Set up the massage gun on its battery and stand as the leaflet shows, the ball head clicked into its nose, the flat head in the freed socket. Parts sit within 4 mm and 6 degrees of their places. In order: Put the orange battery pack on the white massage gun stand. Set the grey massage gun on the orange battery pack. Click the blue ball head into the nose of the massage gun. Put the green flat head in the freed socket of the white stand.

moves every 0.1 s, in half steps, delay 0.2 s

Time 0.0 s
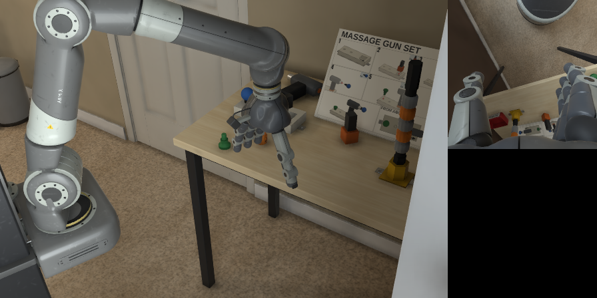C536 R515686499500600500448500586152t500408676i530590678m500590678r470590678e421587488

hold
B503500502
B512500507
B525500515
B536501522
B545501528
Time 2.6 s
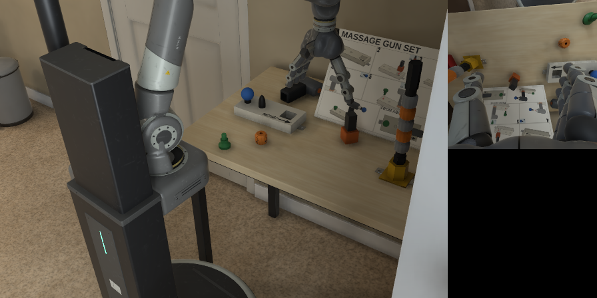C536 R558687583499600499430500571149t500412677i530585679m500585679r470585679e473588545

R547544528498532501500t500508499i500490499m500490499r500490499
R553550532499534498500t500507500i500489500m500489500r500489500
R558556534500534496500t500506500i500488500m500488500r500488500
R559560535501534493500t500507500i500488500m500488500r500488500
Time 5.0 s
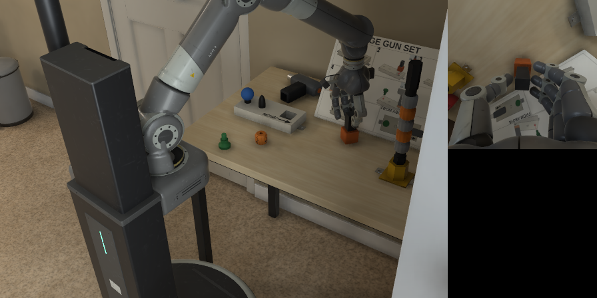C536 R584725598504600501477500597028t500472676i530524678m500524679r470524679e502608563

R500510500t500506498i500497499m500494498r500496498
R498504501t500515494i500494497m500488496r500491497
Rt500523489i500490495m500483494r500488495
Rt500521491i500492497r500491497
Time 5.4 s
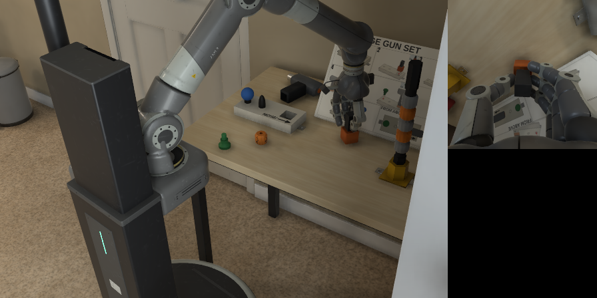C536 R584728598504600501477500597023t500477676i530517677m500523678r470517677e503609563

Ri500494498m500480494r500494498
Rt500516494m500478494
Rt500514494i500499500m500477493r500499500
Rt500513496i500500501m500478494
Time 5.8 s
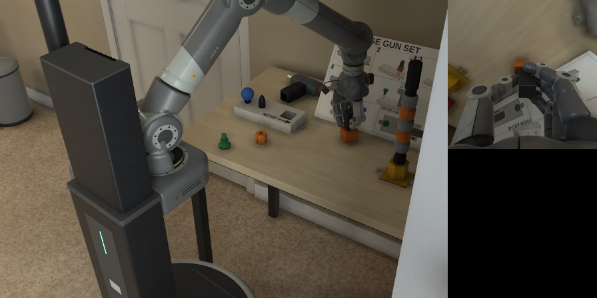C536 R584728598504600501477500597021t500482674i530509674m500527679r470508674e503609563

Rt500511496i500501501m500480495r500501501
Rt500510496i500502501m500482495r500502501
R500498500t500508497i500503501m500484495r500503501
R500482500t500507498m500484496
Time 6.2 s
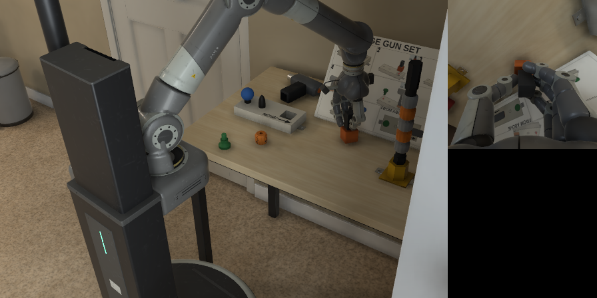C536 R584727598504600502477499597022t500481674i530509675m500526679r470508674e503608563

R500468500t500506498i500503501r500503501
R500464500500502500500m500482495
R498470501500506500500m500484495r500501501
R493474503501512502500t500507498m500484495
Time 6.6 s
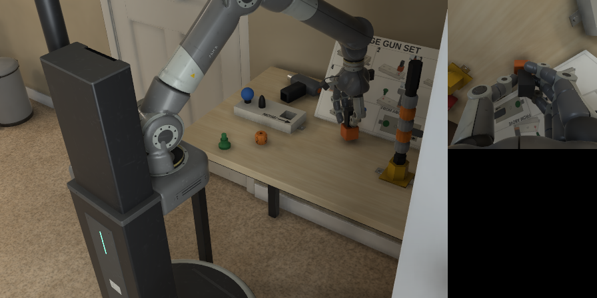C536 R584722598504600501477500597022t500479675i530512676m500525680r470511675e501607562

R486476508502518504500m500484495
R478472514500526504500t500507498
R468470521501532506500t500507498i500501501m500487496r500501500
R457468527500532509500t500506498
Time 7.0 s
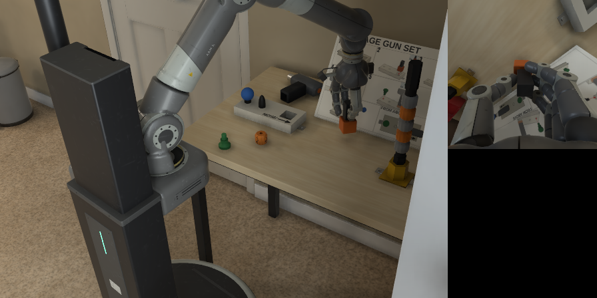C536 R581717599502600501491499600023t500478676i530513676m500524680r470512676e498605563

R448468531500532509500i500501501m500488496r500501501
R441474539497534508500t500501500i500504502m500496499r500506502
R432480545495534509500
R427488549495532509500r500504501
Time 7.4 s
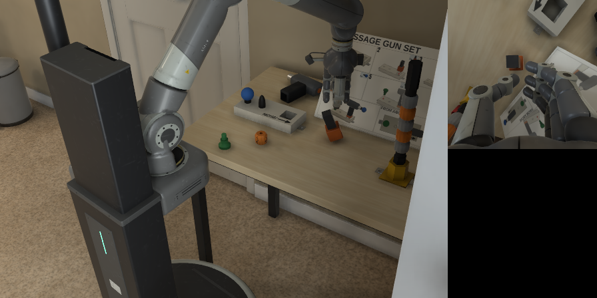C536 R569710606497600501517500599008t500483674i530515677m500514676r470514677e491601565

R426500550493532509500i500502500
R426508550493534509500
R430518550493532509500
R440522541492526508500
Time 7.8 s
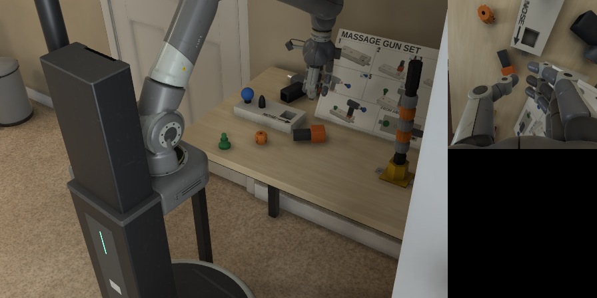C536 R553709618491600498542506591014t500480675i530518678m500518678r470518678e484600569

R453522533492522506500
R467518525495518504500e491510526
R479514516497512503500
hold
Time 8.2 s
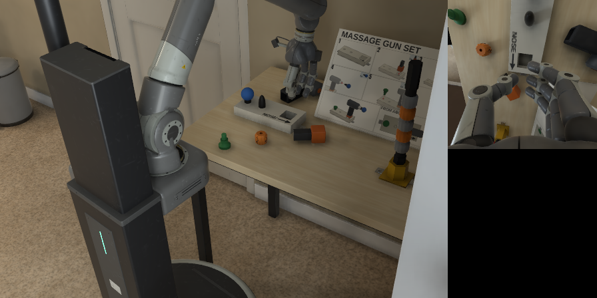C536 R542714625486599495557513581014t500480675i530518678m500518678r470518678e481601575

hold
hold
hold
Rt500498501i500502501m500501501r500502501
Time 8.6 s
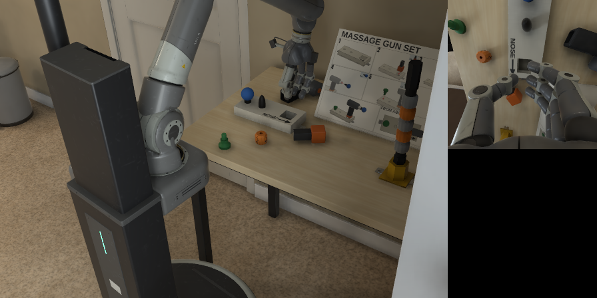C536 R541715626485599494559514580014t500480675i530518678m500518678r470518678e481602576

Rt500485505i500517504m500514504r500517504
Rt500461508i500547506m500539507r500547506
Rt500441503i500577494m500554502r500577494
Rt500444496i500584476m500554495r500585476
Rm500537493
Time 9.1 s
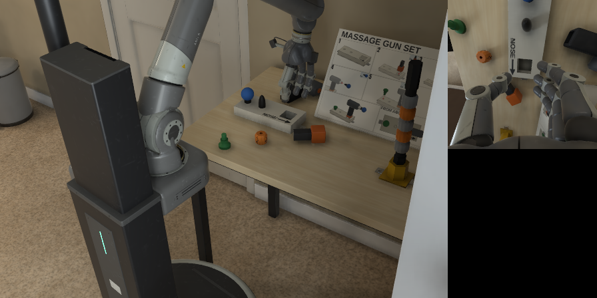C536 R541715626485599494558514580083t500447684i530565684m500554685r470564684e481602576

Rt500479493m500519495r500527483
Rt500488496i500511491r500510491
Rt500494498
R500498500500502500500t500504499m500495500
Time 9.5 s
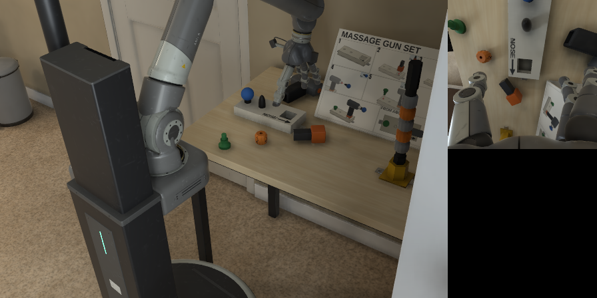C536 R541715626485599494558514580152t500409677i530621660m500590678r470621660e481602576

R500496500500506500500t500512500m500488500r500502499
R499494498500510500500m500489500
R500494496500518500500t500510499m500490499
R502494495500526500500t500508499m500489499
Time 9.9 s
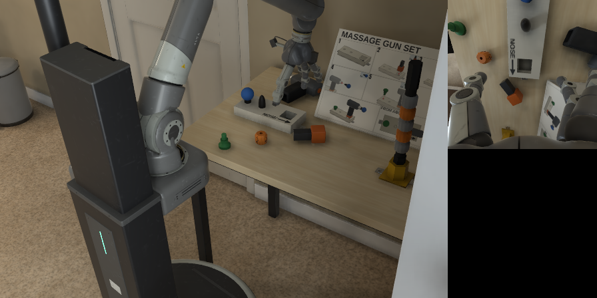C536 R541714626484599495562514577138t500417676i530624657m500579679r470626656e481602576

R501496493500532500500t500507500m500489500
R499496494502534499500t500507500m500488500
R499496492502536499500t500507500m500487500
R500494491500536500500t500507500m500488500
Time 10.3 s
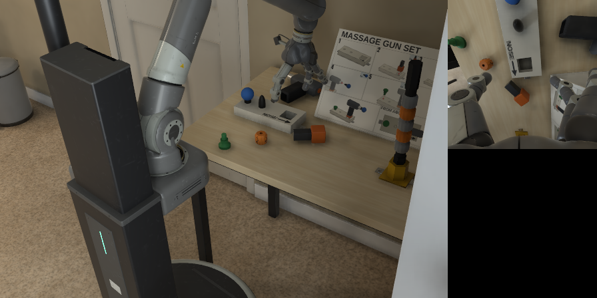C536 R541713625484599499578513561116t500426676i530624657m500566678r470625657e480600574

R500494491499536498500t500508499m500488500
R499496494499536498500t500509499m500488500
R499496492499536498500t500509500m500488500
R500496491500536496500t500509500m500488500
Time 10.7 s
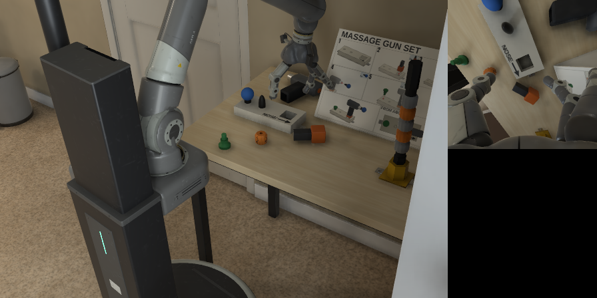C536 R541712623486599504594512533088t500437676i530624657m500548678r470625657e477598573

R499494492500534496500t500510500m500495500
R498494490500534496500t500510500m500495500
R499494492500536496500t500510500m500496500
R499496492500536496500t500512500
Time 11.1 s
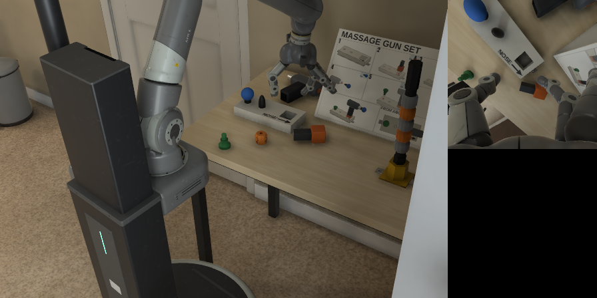C536 R541711621490599507599510509071t500446676i530624657m500541678r470625657e473596571

R499496492500536496500t500512500
R500496489498536494500t500503500i500499501m500493499
R500496489499534494500t500501500i500501500m500499500
R498498490499534494500t500503499m500496499
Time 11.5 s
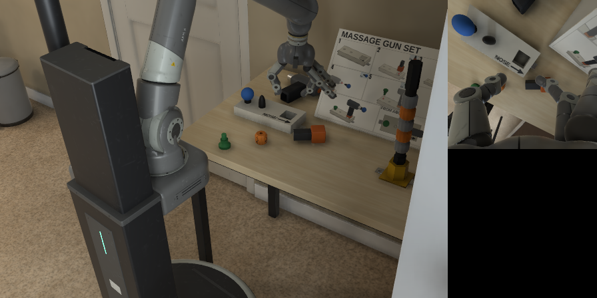C536 R541710619496600508598506480055t500457676i530624657m500536678r470625657e469594569

R500496489499536494500t500513498i500495504m500485496r500497503
R500498489501536493500t500504500i500499500m500502500r500499500
R500500489501534493500i500503497r500500499
R500500489501534493500i500503497r500502498
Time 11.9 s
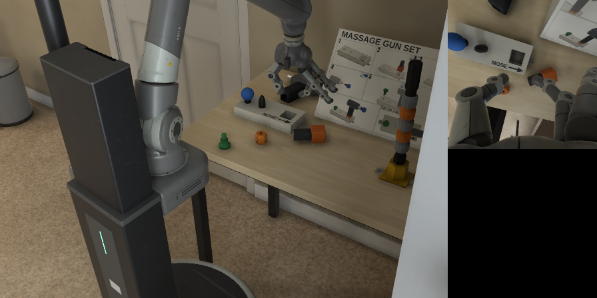C536 R541709617503600509589502454040t500464675i530619662m500527676r470623659e465592566

R500502489500534491500i500503497m500504501
R501502487500536491500i500503497
R501504487500536491500i500503497
R501508487500534491500i500503497
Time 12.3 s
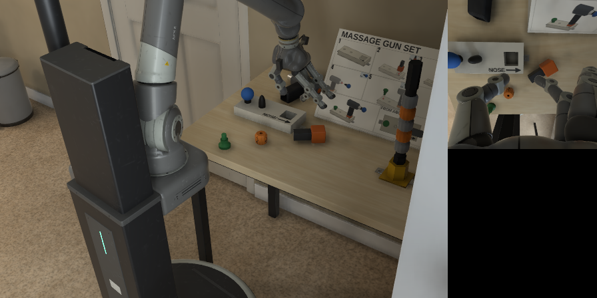C536 R541710614511599508573497432051t500461676i530618663m500536678r470625657e461590565

R501510487502534490500
R502512484502534490500i500505496
R504514483504534489500
R504518483504534489500i500506495e480502513
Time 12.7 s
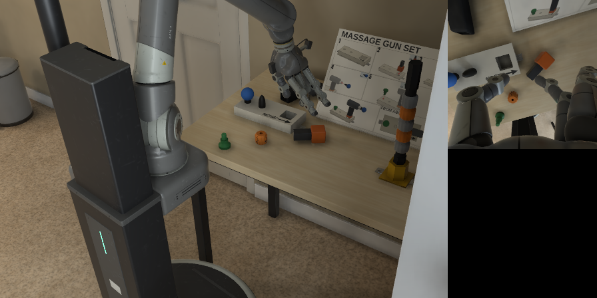C536 R541712611520598506552494415051t500461676i530616664m500536678r470625657e457590564

R503520481504534489500i500505496
R505526481504534489500i500504496
R506532480506534489500
R506536480506534489500
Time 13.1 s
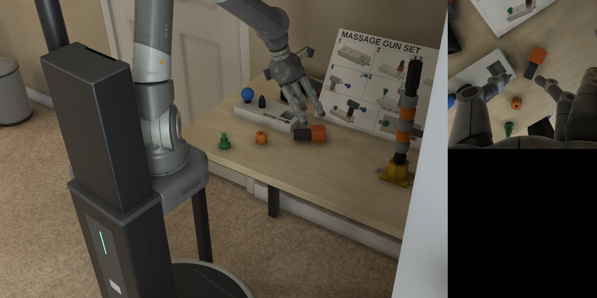C536 R543717607529596503527495404051t500461676i530622659m500536678r470625657e453591568

R508538477507530491500
R508536479505524491500
R508530483504518494500
R502522490505512496500
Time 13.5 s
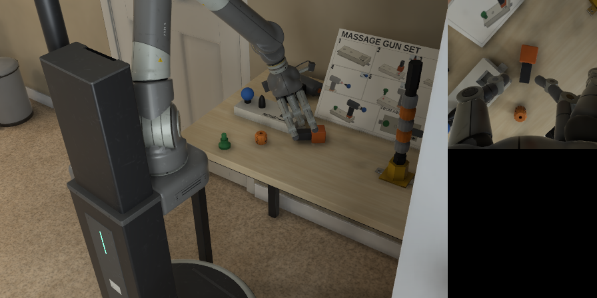C536 R545725602536593500503498400051t500461676i530624657m500536678r470625657e452594576

hold
hold
R500500500
hold
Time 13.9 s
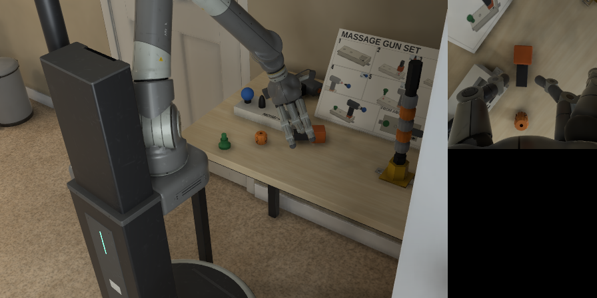C536 R545728601537593500498500400051t500461676i530624657m500536678r470625657e452595577

R503504501
R507516501
R512528502t500506500m500494500
R513536501500502500500t500512500m500488500
R513536501t500512500m500488500
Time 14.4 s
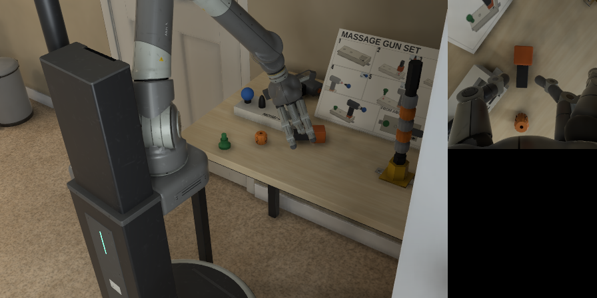C536 R546730601537593499498500400051t500461676i530624657m500536678r470625657e455597580

R511530500t500512500m500488500
R509522500t500501500m500498500
R504512500t500503499i500497503m500494498r500497503
Rt500505498i500493506m500489496r500493506
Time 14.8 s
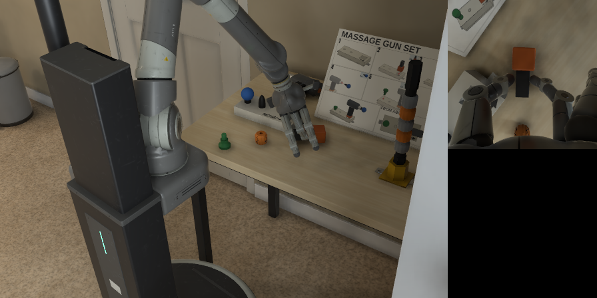C536 R549737601537593499497500400025t500474676i530624657m500523678r470625657e460600584

Rt500508497i500493506m500486495r500493506
Ri500492506m500488496r500492506
Rt500510497i500492506m500487496r500492506
Ri500492506r500492506
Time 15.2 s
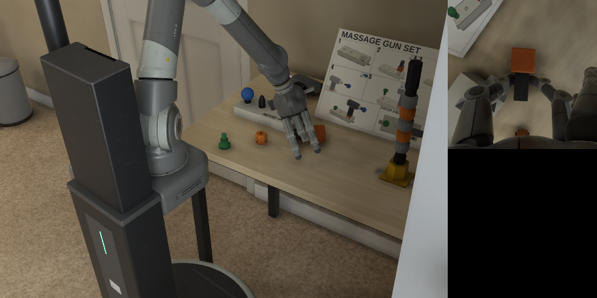C536 R549739601537593499497500400023t500474675i530618663m500521677r470618662e460600584

Ri500492505r500492505
Ri500492505r500492505
R500494500i500492505r500492505
R500476500i500492505r500492505
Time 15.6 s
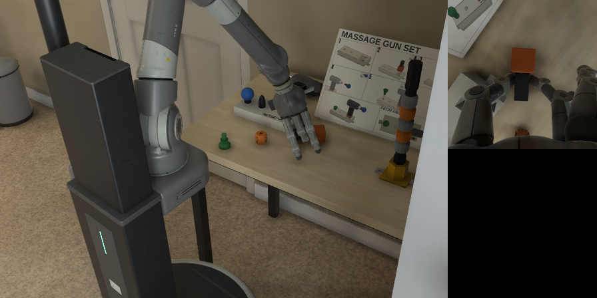C536 R549738601537593499497500400023t500475675i530608670m500521678r470608670e460600584

R500464500
R500466500501502506500
R501474502503504512500
R503480503506506519500
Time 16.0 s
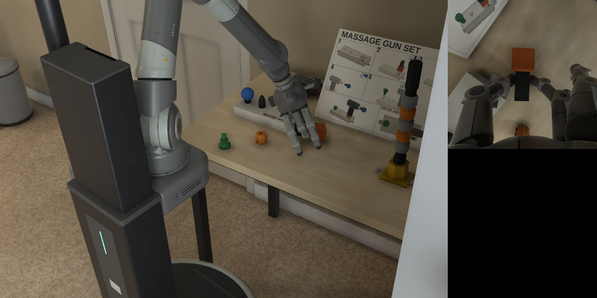C536 R549733601537593499497501400023t500475675i530600675m500522678r470600675e458598581

R502478506509508526500
R502476506511512530500
R501476508512512534500
R500476509515510535500
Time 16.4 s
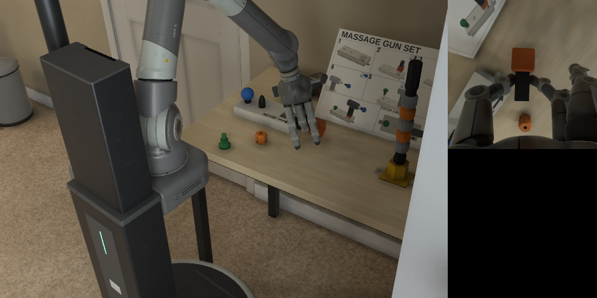C536 R549728602521598503491505401023t500475675i530599675m500522678r470599675e465596576

R500478509515510535500
R500478509514512533500
R498478512514512533500
R498478512515510535500
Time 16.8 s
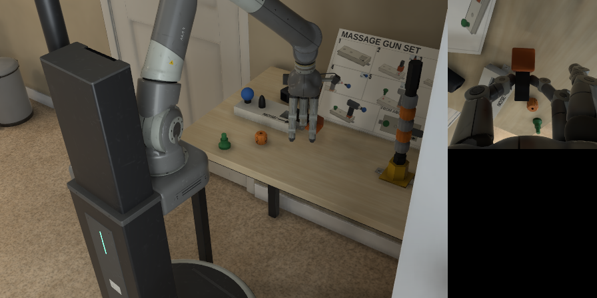C536 R548723604496599512480511403023t500475675i530599675m500522678r470599675e475598574

R498480512515510535500
R497480514517510534500
R494480516517510534500
R492482517517510534500
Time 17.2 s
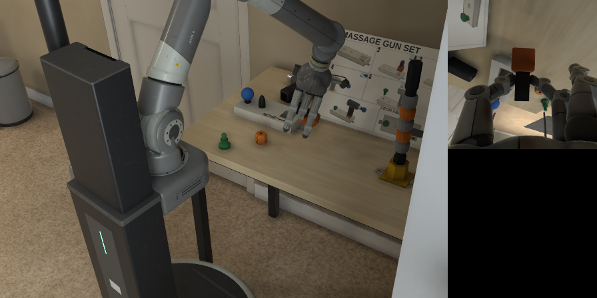C536 R547719607473593523469514406023t500476675i530599675m500522678r470599675e485602573

R493484518517510534500
R492484521517510534500
R488486523517512534500
R485490526517512534500
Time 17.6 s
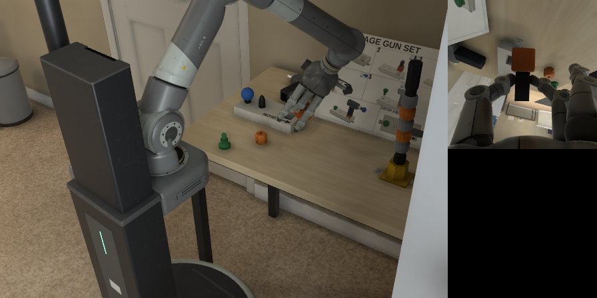C536 R545714611453580537457516411023t500476675i530599675m500522678r470599675e496608572

R483496531518510531500
R483506536517508530500
R480516535514508527500
R484522529510506518500
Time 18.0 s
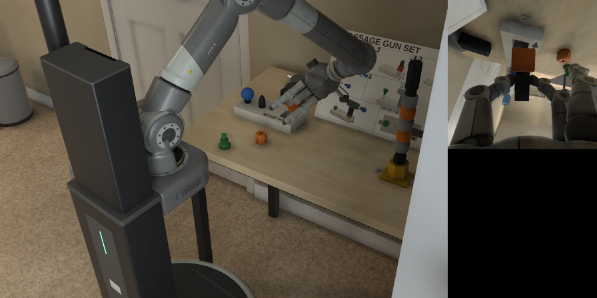C536 R541712618439561550447515417023t500476675i530599675m500522678r470599675e505614571

R489520520507504510500
R494512511
hold
hold
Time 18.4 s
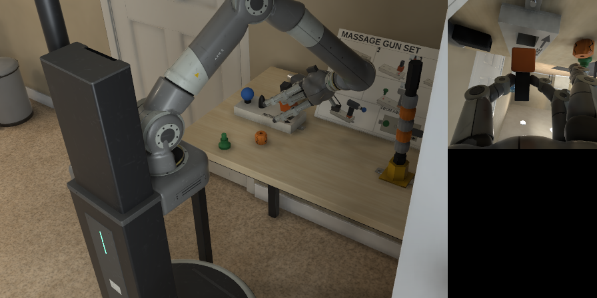C536 R538716624434550556442513420023t500476675i530599675m500522678r470599675e508619573

R499502498499500498500
R499506498497500497500
R499506498496498495500
R500508500495498493500
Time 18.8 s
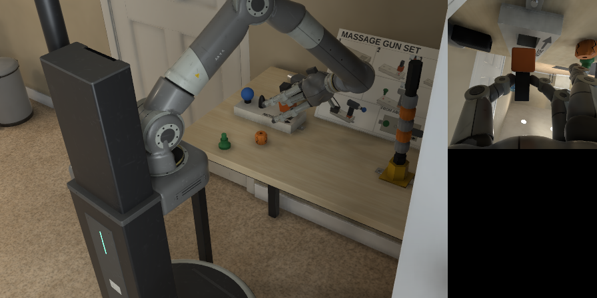C536 R538717624434550556442513420023t500476675i530599675m500522678r470599675e508619573

R500510500
R498510501t500508498i500500499m500485495r500500499
R499510498
R499508498i500499500r500499500
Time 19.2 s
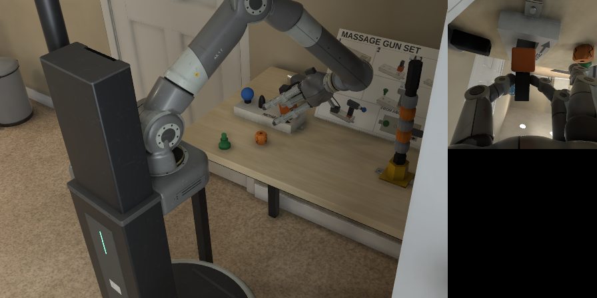C536 R538719624436554554443513419023t500476675i530599675m500522678r470599675e507619575

R496504500i500496501m500486495r500496502
R491500500498500501500
R490500498499500503500
R490502498500500504500
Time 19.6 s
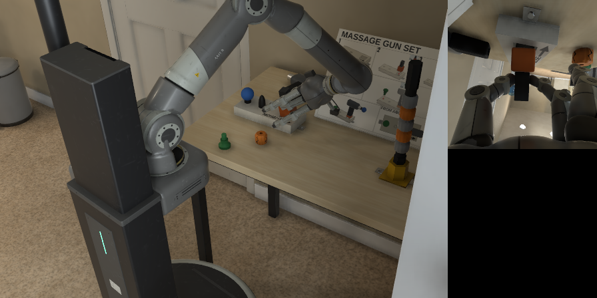C536 R537721624435554554443513419023t500475676i530596676m500521678r470596676e507619575

R497506499500500509500
R502508499498500512500
R508512499497500514500
R512512502496500517500
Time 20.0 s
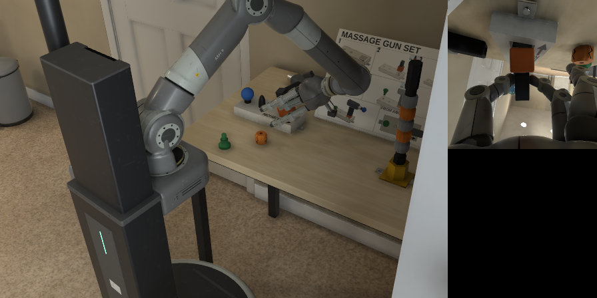C536 R536722624433551554442510419023t500475676i530594676m500521678r470595677e510622575

R512512502496500517500
R512512502498500516500
R509510500
R507508501
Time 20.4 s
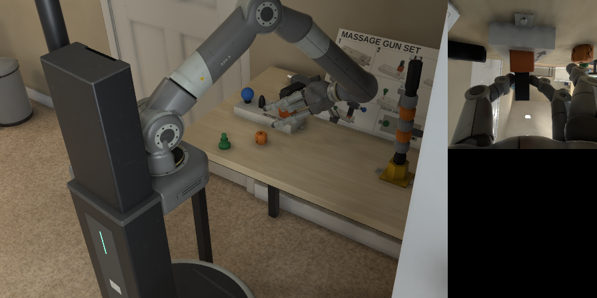C536 R539724624427544553442501419023t500475676i530594676m500521678r470595677e516630575

R503508503
R501512502
R500514500
R500512500
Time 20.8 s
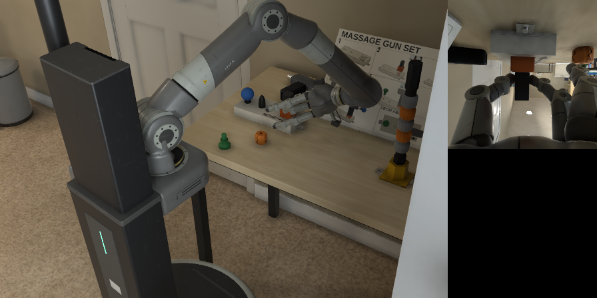C536 R540727624426542553442499419023t500475676i530594676m500521678r470595677e518632575

hold
hold
hold
R500502500t500505499m500490497
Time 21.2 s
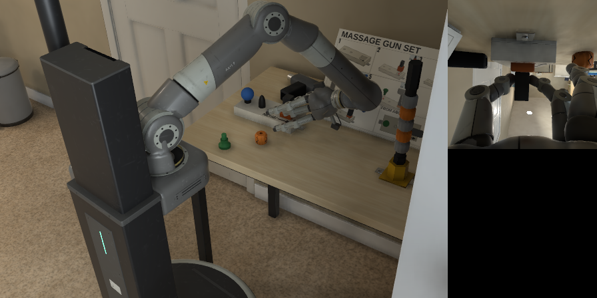C536 R540728624426542553441499419023t500475676i530594676m500521678r470595677e518633575

Rt500488505i500499501m500507502r500499500
Rt500461508i500498502m500535508r500497501
Rt500443502i500497502m500553504r500497501
Rt500448496m500556497r500497501
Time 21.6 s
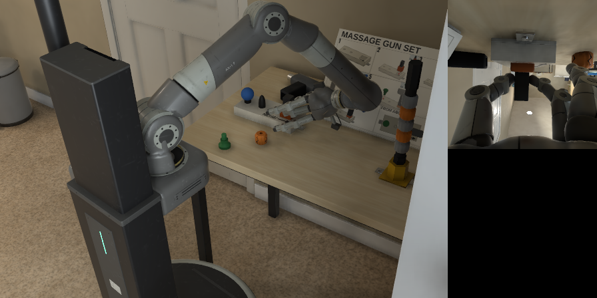C536 R540729624426542553441499419046t500463681i530594677m500532682r470593677e518634575

Rt500466493
Rm500519495
Rt500491497i500499500m500508497
Rt500493497
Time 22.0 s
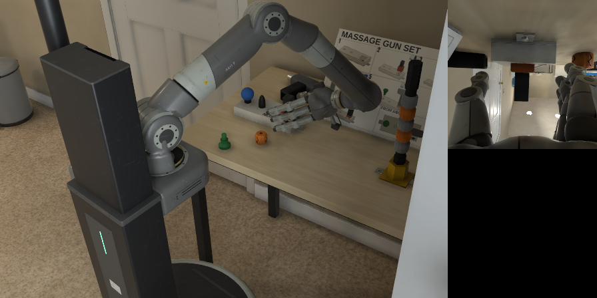C536 R540729624426542553441499419150t500412678i530591678m500586679r470591678e518634575

R507500495t500505498i500491500m500493499r500491500
R520500485t500511499i500488500m500488500r500487500
R524496481499498498500t500511500i500489500m500488500r500489500
R520492485499494494500t500509500i500489500m500489500r500489500
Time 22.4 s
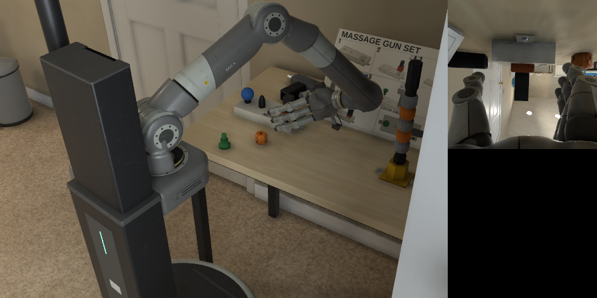C536 R542729623427543553441499419143t500415676i530582679m500581678r470582678e519634574

R510486493497490488500t500508500i500489500m500489500r500488500
R506480498495486483500t500507500i500489500m500489500r500489500
R500474500495480478500t500506500i500489500m500489500r500489500
R497470503496478476500t500507500i500489500m500489500r500488500
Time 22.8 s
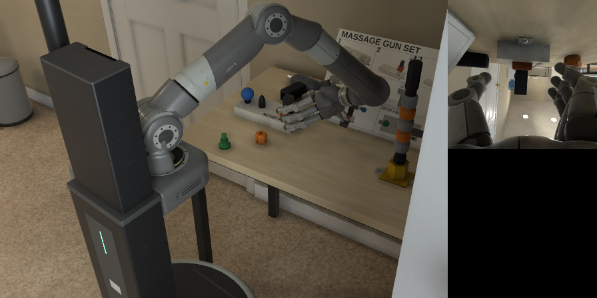C536 R545726621427550547448502415119t500425677i530568678m500567678r470567678e518632574

R497466508495476474500t500508499i500489500m500489500r500488500
R493464509493474473500t500509499i500489500m500488500r500488500
R491464515493474475500t500509500i500489500m500488500r500488500
R488464518493474475500t500510500i500489500m500490500r500495500
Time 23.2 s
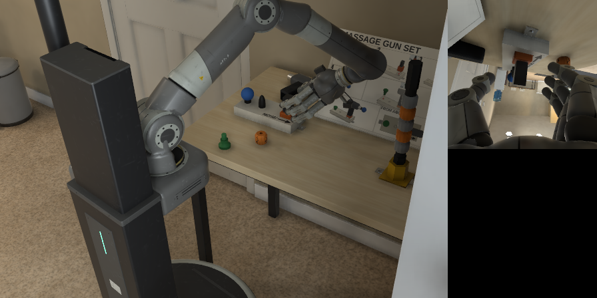C536 R544719621431566531465508407096t500434676i530555678m500554678r470553678e510624577

R488466523493474475500t500511500i500495500m500495500r500495500
R484466529494472476500t500511500i500495500m500497500r500496500
R482466534492472477500t500510500
R481468541493472479500t500500499i500499500r500499500
